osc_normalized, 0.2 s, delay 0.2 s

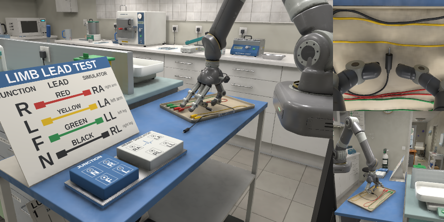R 389 -338 27, 1 1 -100, 71 70 1, 21, tips 0 -23 158, 30 122 159, 0 21 160, -30 124 157. Base. Camera 299 857 409, 22 -92 -33, -97 -24 1

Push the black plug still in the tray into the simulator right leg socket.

[0.001, -0.002, -0.042, 0.000, 0.000, 0.000, 0.72, 0.000, 0.000, 0.000, 0.000, 0.006, -0.007, 0.000, 0.000, 0.000, 0.000, 0.000, 0.000, 0.000, 0.000, 0.000]
